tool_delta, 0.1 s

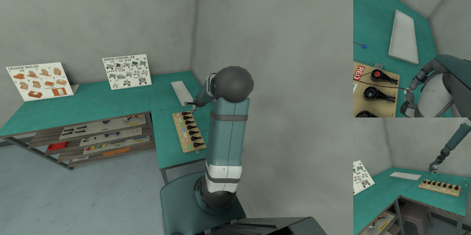R 127 641 625, -12 99 -2, 17 4 98, 2, tips 18 33 107, 19 57 108, 7 45 65. Base. Head -14 49. Camera 746, 0 75 66, 100 0 0

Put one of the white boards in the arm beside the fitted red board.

R540494529501503496498t500503499i501496498m500500500
